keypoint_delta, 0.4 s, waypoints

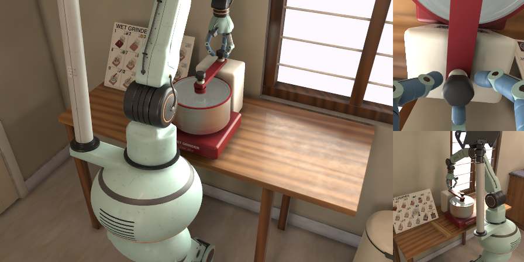R 82 696 1414, 1 100 0, -64 0 77, 43, tips 0 -29 146, 26 15 146, -25 15 146. Base. Camera 979, -1 61 79, 100 2 0

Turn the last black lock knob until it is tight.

R500500500519500550482500450i500500500m501499500 B500500500
